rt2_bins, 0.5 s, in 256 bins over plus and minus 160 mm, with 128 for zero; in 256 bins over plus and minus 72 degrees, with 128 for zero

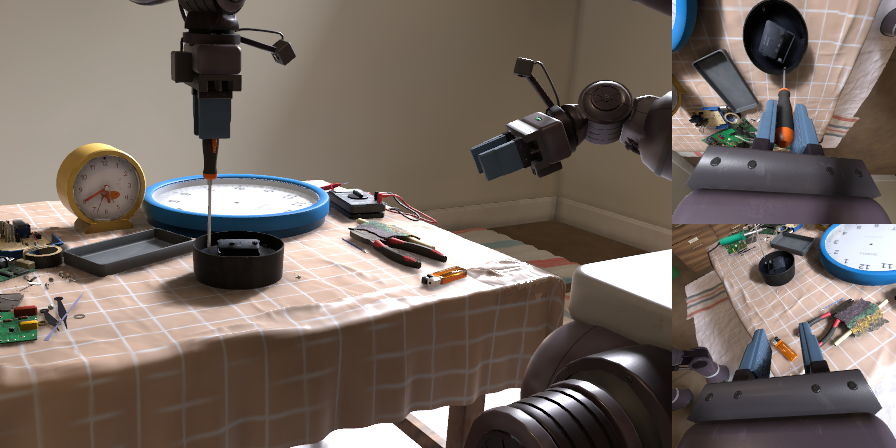R 573 -113 616, 41 81 -42, 89 -45 0, 36. L 689 245 660, -1 0 -100, -99 16 1, 20. Camera -236 610 812, 83 -50 -27, -50 -86 4

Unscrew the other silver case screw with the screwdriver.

0 128 128 128 128 128 128 156 125 128 128 127 127 23 254
